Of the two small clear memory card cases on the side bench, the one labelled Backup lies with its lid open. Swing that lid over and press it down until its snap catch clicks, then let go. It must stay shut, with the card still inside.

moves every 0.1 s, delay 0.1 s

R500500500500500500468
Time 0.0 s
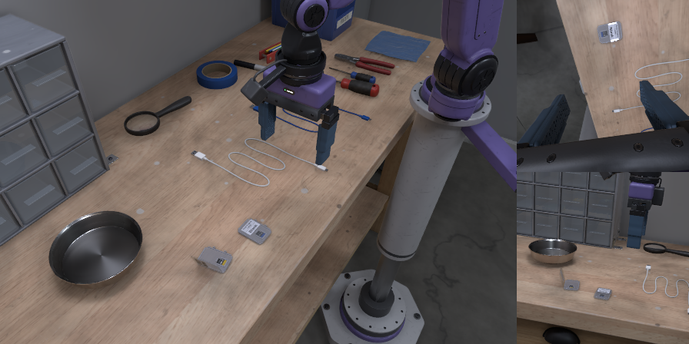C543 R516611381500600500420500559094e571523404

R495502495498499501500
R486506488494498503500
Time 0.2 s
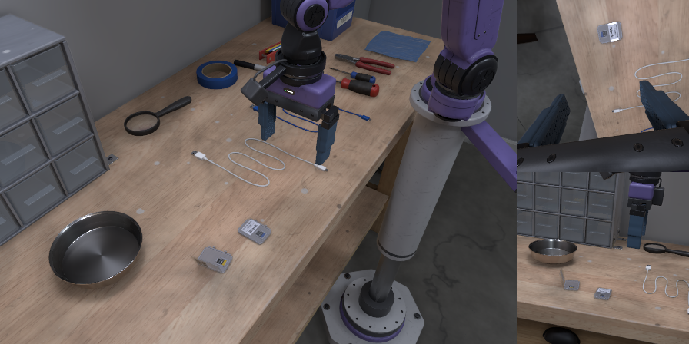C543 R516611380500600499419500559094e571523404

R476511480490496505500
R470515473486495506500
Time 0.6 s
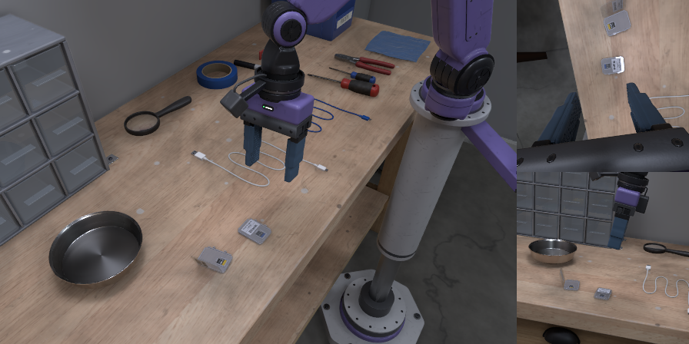C543 R504617371493598482416504554062e564526403

R467523471484494509500
R468525471484494509500
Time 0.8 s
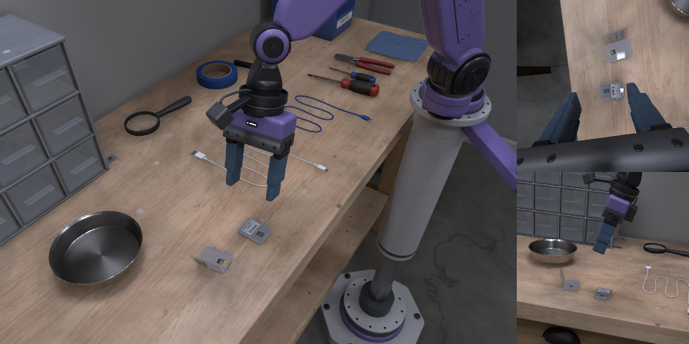C543 R497622364488595470413504549062e557528402

R470525475485495510500
R474525478486495510500
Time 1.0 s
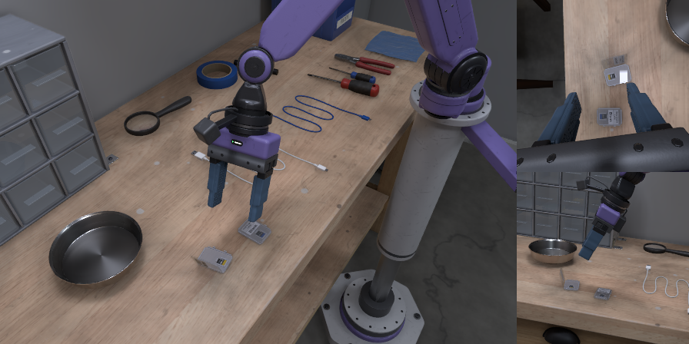C543 R490627358483589458411504545062e550532400

R479522482488496508500
R484517487491498506500
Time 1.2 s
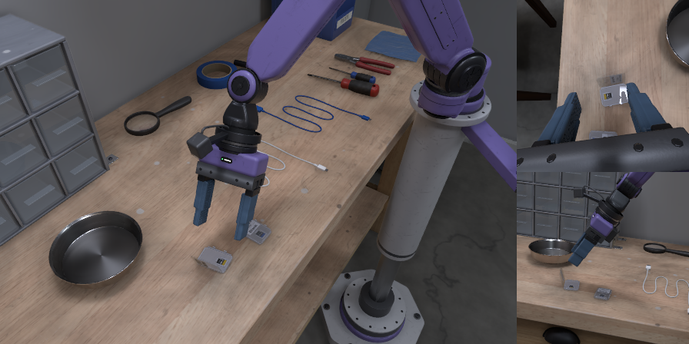C543 R486632354479585451409502542062e544537399

R491510492495499504500
R496504497498499502500
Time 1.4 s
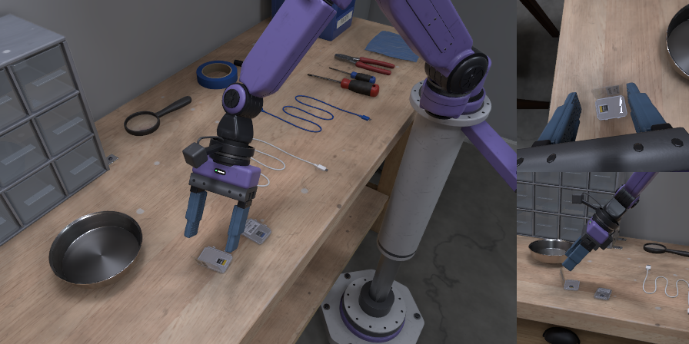C543 R482636351476580444408501540062e539541398

hold
hold
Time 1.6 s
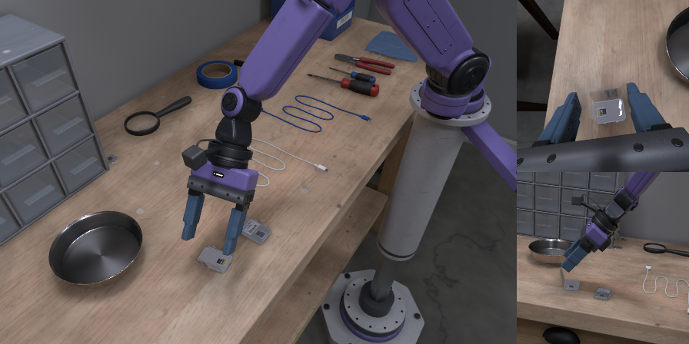C543 R481637351476579444408500540062e538542397

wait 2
R497506494503500499500
R493513488505501498500
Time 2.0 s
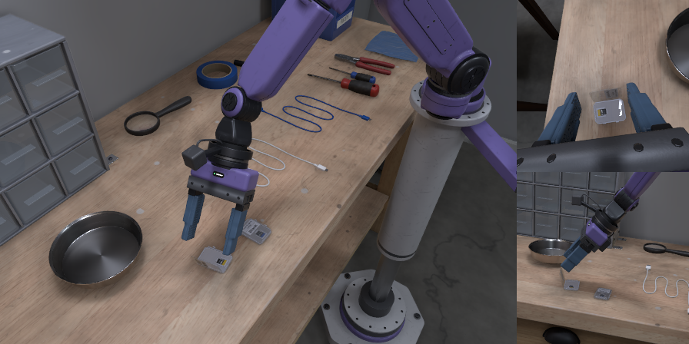C543 R481637351476579443408500540062e538542397

R493516487503501498500
R495514490501500499487
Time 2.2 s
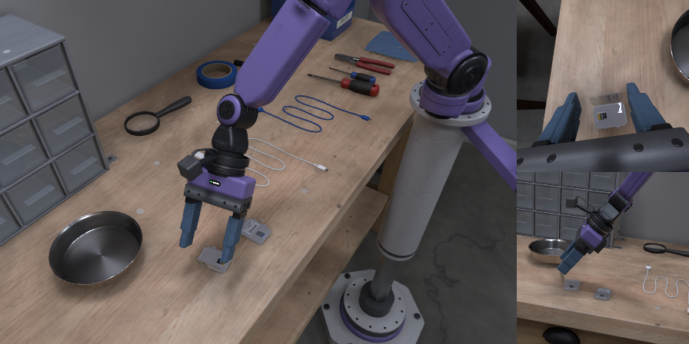C543 R480640348477581447408500540062e537544395

R497509493
R499505497
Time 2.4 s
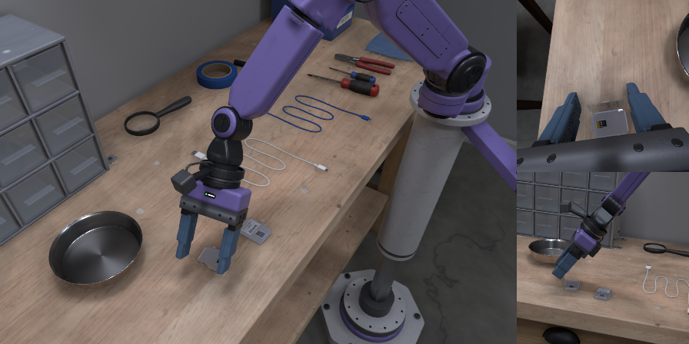C543 R479642346477582447408501540062e534547393

hold
hold
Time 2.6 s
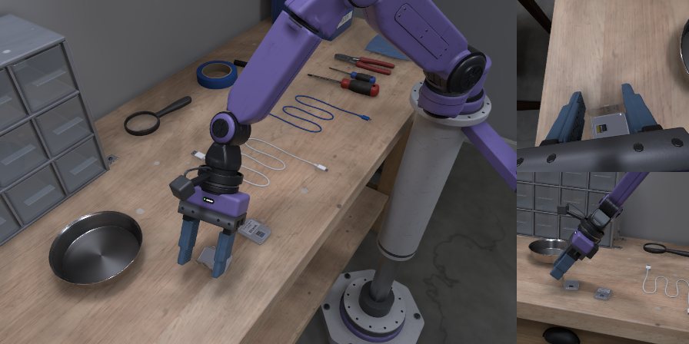C543 R478644345477582447408500540050e534548393

R500502501
hold
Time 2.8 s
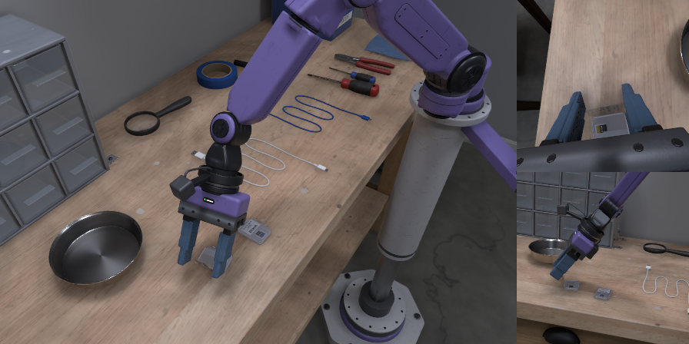C543 R478644345477582447408500540050e534548393

hold
R502500502493500502500
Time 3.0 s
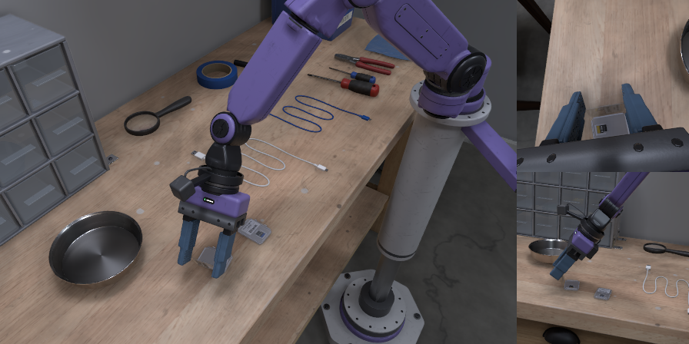C543 R478644345477582447408500540050e534548393

R503499505486500505500
R503498506483500507500
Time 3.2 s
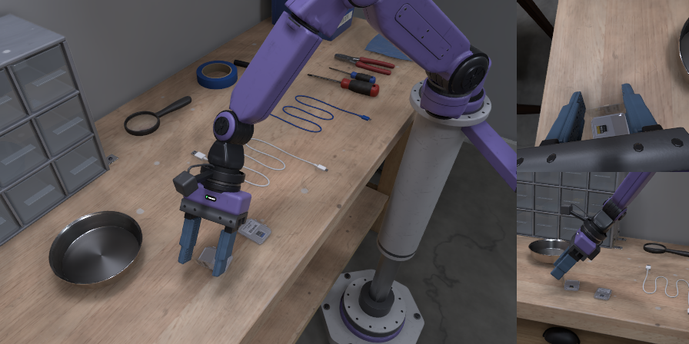C543 R478643345475577441408501540050e534548393

R503499506483500507500e494508512
R503499506482500506500e487509513
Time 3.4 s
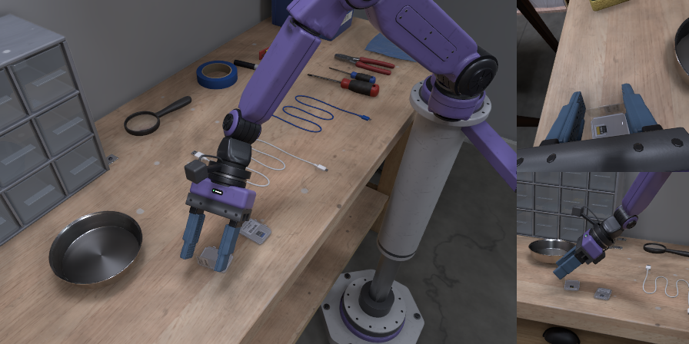C543 R479643346472570434408500540050e535550396

R502499507483500506512e485512513
R502500506487500505500e488511509
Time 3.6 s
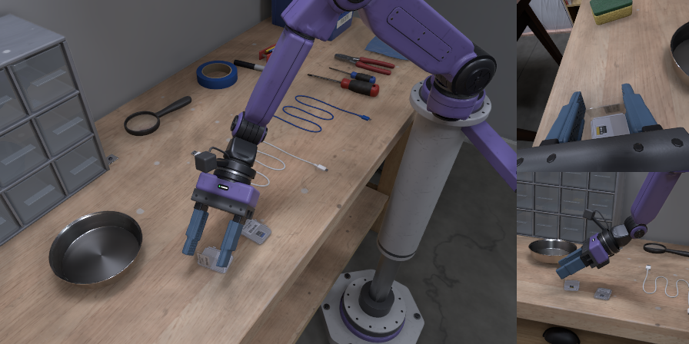C543 R479642348468555423408501539050e532551398

R501500505492501503500
hold
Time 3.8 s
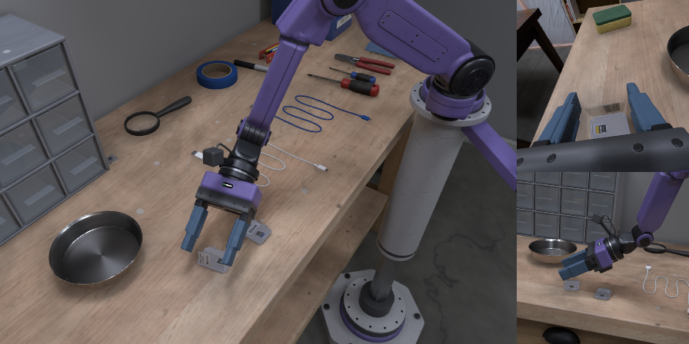C543 R480642349466548419408501540062e529554401

R500500501499500501500
R500500500
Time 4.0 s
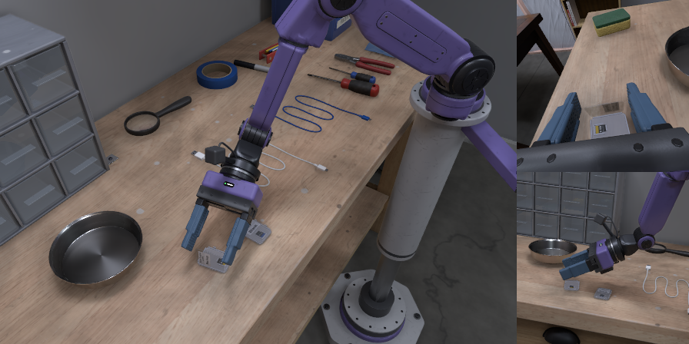C543 R480642349465546418408501540062e529555401

hold
hold
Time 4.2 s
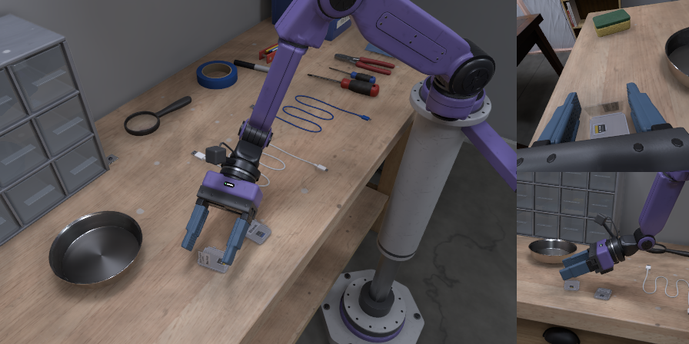C543 R480642349465545418408500540062e529555401

hold
R499496497504498498500
R498494494507497497460
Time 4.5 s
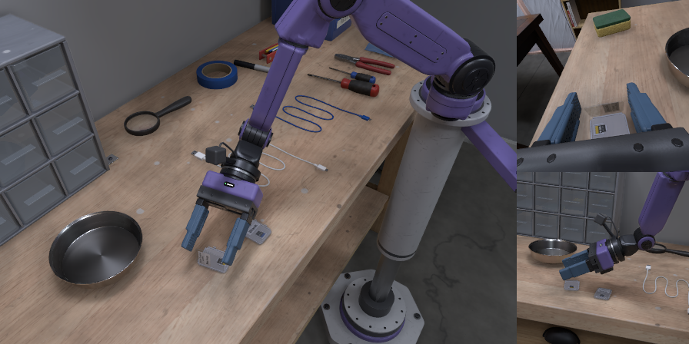C543 R480642349465545418408501540062e529555401

R499495495505498498460
R500498498502499499460
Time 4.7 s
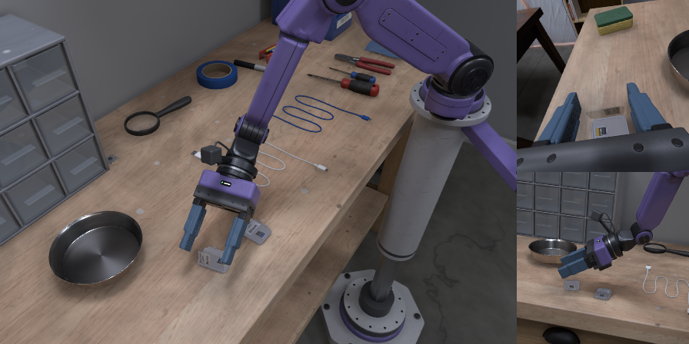C543 R479640348468550420407501538062e530553400

hold
R499500500500500500467
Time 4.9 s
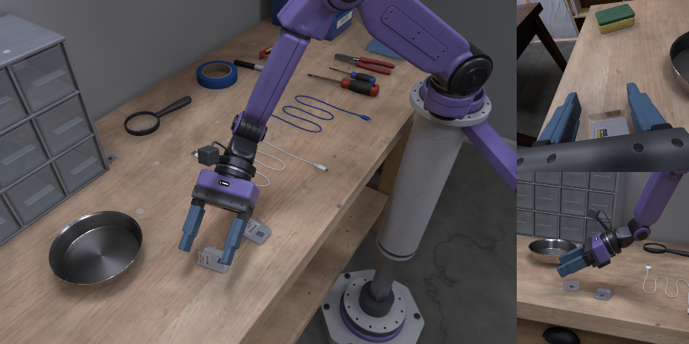C543 R479640347469552420407501537062e530552400

hold
hold
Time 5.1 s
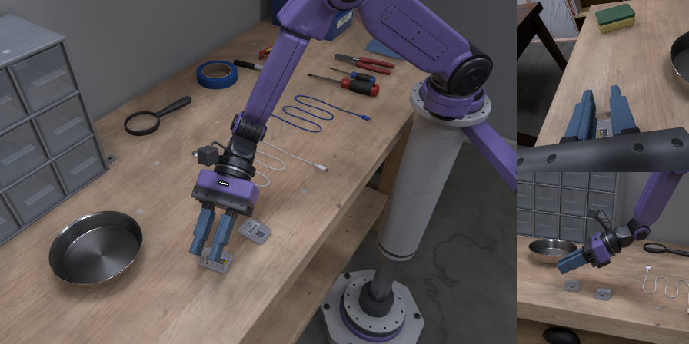C543 R479640347469552420407501537022e530552400

hold
R501501501
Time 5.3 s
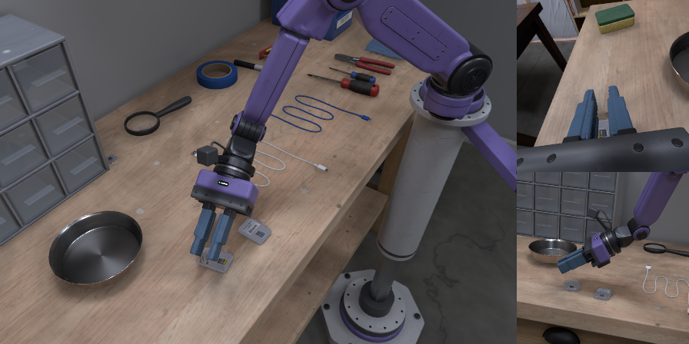C543 R479640347469552420407501537018e530552400

R502503503504500499500
R502505506509500497500
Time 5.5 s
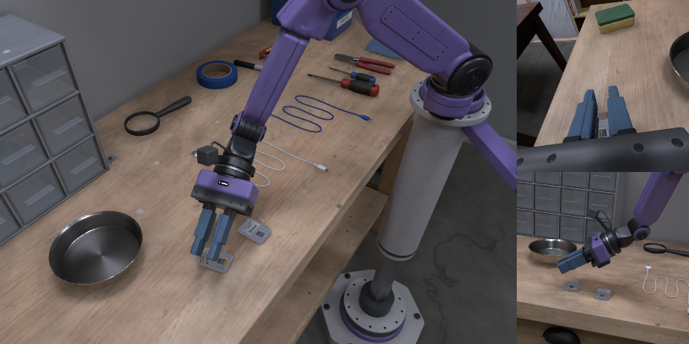C543 R479640348469552420407501537018e530552400

R503506510510500496500
R505508512509500496500
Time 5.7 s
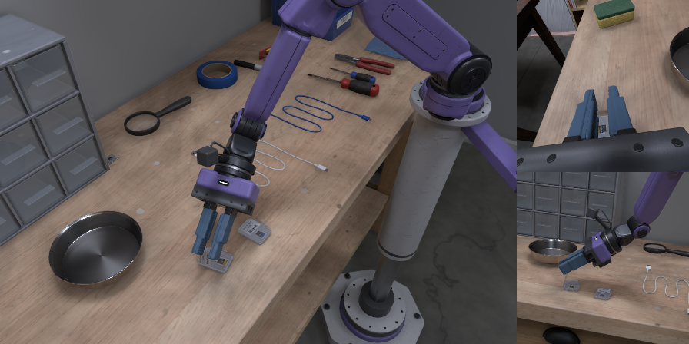C543 R480641349470558424407500537018e531550400

R505509511509500496500
R504510510510500497500
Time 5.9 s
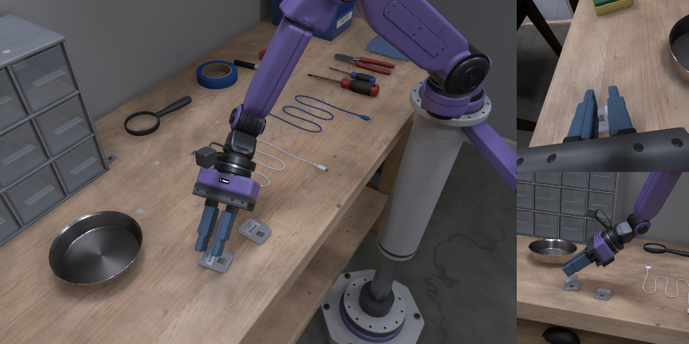C543 R481642352472564428407501537018e532549401

R503510510509500497500
R503510508509500496500
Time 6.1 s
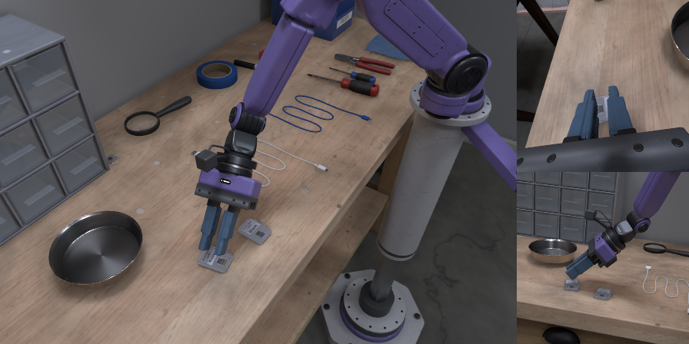C543 R482644353473568432407501537018e532548400

R503509506511500495500
R501508503511500496500
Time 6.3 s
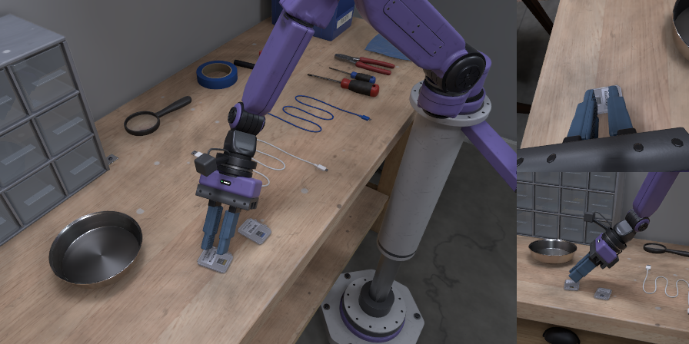C543 R482646355475573437407501537018e532548400

R500508501507500498500
R500508501
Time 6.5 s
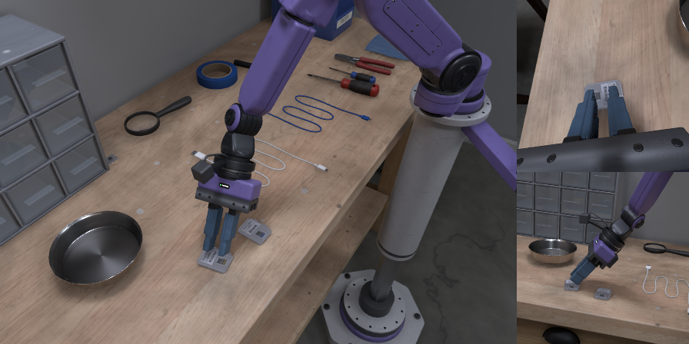C543 R483649356478581445407501537018e531547399

R500510501
R501511501
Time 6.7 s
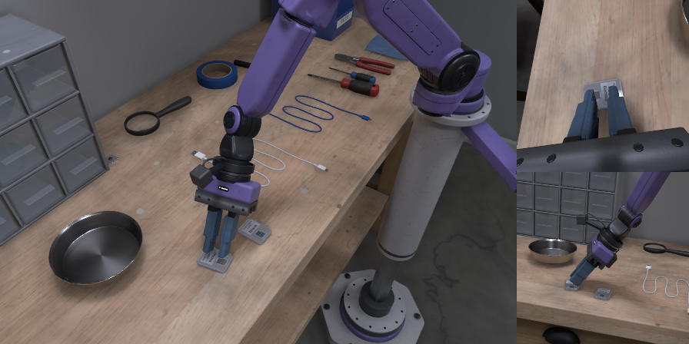C543 R483649356479582446407500537018e531547399

R501514501
R501517501
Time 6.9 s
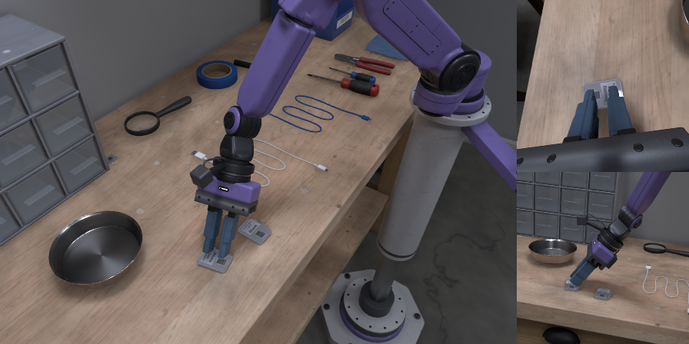C543 R483649356478581446407500537018e531547399

hold
hold
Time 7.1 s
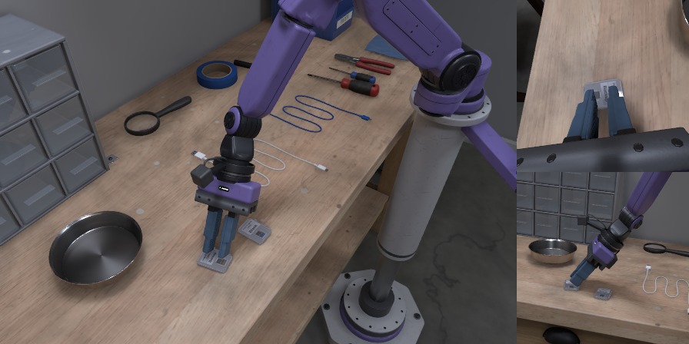C543 R483649356478581445407500537018e531548399

R501507501
R501496501502500498540
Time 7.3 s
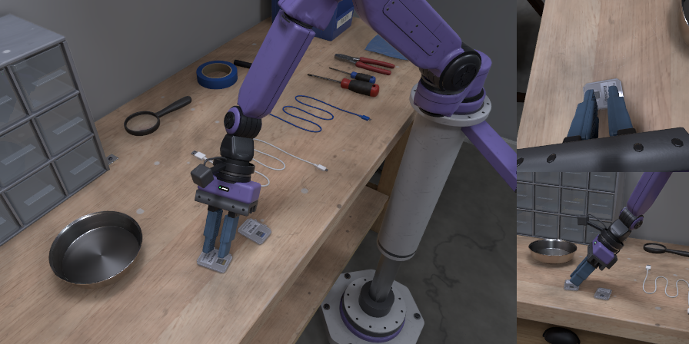C543 R483649356478581445407500537018e531548399

R501483502501500499540
R502472505500500500540
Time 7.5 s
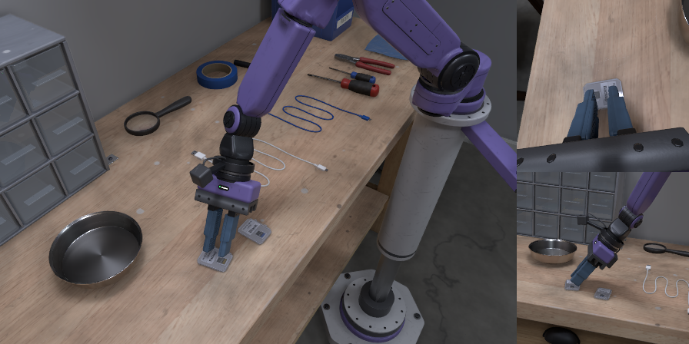C543 R483649357479582446407501537018e531547399

R505468511500500500540
R506468514500500500540
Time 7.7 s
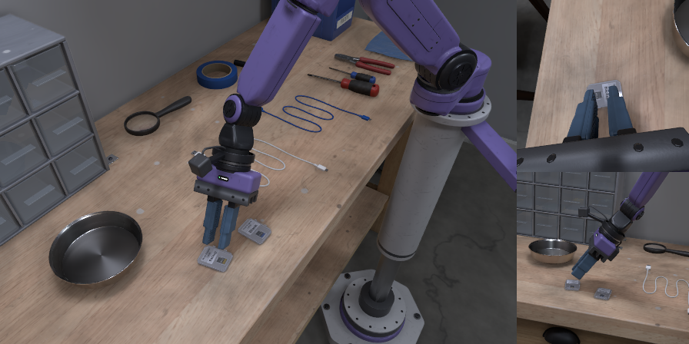C543 R483644357479582447407501537018e534542401

R505475514500500500537
R505483512
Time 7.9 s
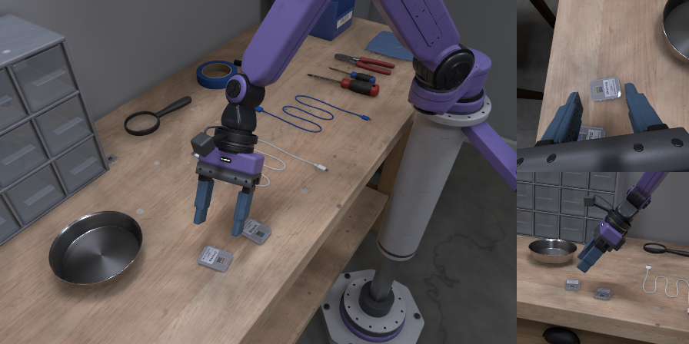C543 R485635361479582447407500537058e538537404

R503491508
hold
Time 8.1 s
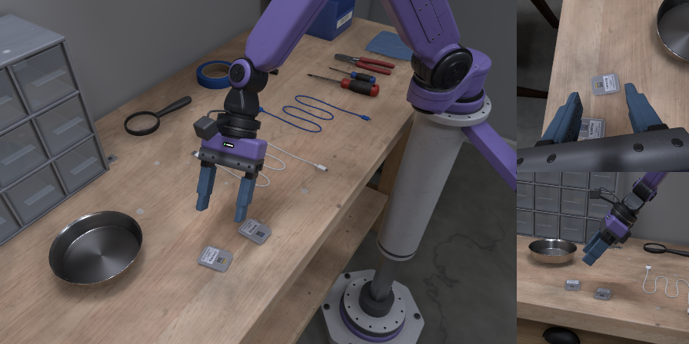C543 R486631364479582447407501537066e541534406

hold
hold
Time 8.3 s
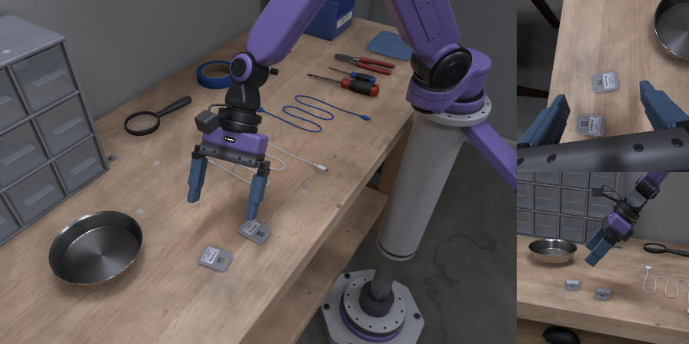C543 R486631365479582447407501537094e541534407

hold
hold
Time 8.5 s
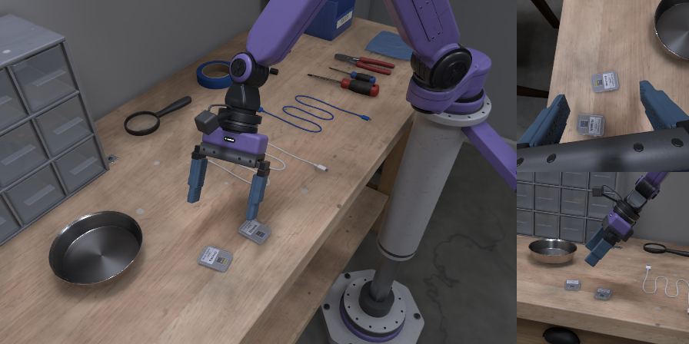C543 R486631364479582447407501537094e541534407

hold
hold
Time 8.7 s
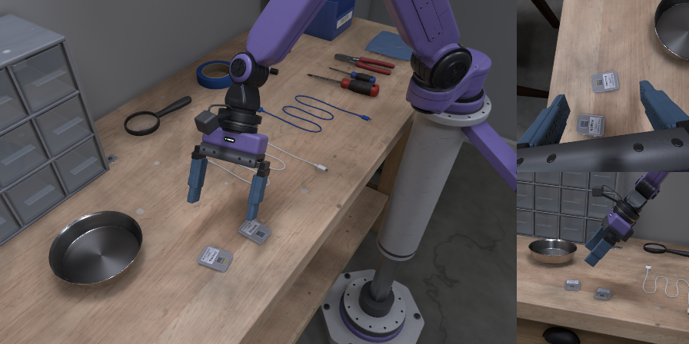C543 R486631364479582447407501537094e541534407

hold
hold
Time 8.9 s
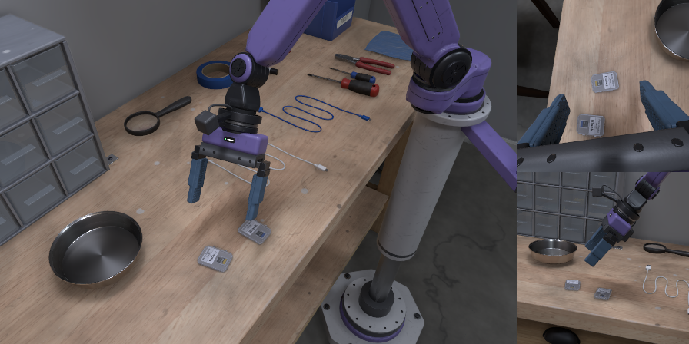C543 R486631364479582447407501537094e541534407

done
